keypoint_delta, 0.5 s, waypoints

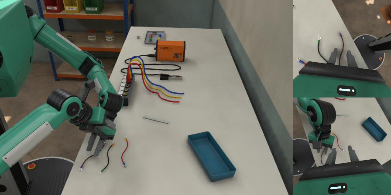R -138 578 671, 42 78 46, 90 -29 -32, 40. L -213 754 727, -37 83 -43, -76 0 65, 32. Camera 780, 0 57 82, 100 0 0

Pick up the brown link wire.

L499514500
